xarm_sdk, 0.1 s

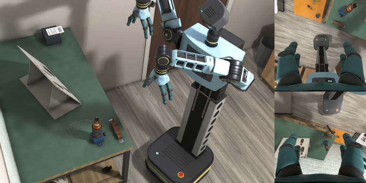R 286 -291 555, 1 0 -100, 0 100 0, 112, tips 19 -66 131, 19 66 131, -19 66 131, -19 -66 131. L 472 27 480, 1 0 -100, 0 -100 0, 112, tips 19 66 131, 19 -66 131, -19 -66 131, -19 66 131. Base. Camera 1306 652 1631, -50 -44 -75, -72 69 7
right.set_servo_cartesian([286.2, -290.5, 555.2, 179.8, 0.3, -180.0])
right.set_gripper_position(850)
right.move_thumb(18.6, -65.8, 131.2)
right.move_index(18.6, 65.7, 131.2)
right.move_middle(-18.6, 65.7, 131.2)
right.move_ring(-18.6, -65.7, 131.2)
left.set_servo_cartesian([472.1, 27.2, 479.6, -179.8, -0.4, 0.0])
left.set_gripper_position(850)
left.move_thumb(18.6, 66.1, 131.0)
left.move_index(18.6, -66.1, 131.0)
left.move_middle(-18.6, -66.1, 131.0)
left.move_ring(-18.6, 66.1, 131.0)
base.move(0.0, 0.0, 0.0)

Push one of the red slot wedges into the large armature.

right.set_servo_cartesian([294.3, -287.0, 554.3, 179.9, -0.1, -180.0])
left.set_servo_cartesian([479.8, 30.7, 476.9, -179.9, 0.0, 0.0])
base.move(36.3, 16.1, -0.2)
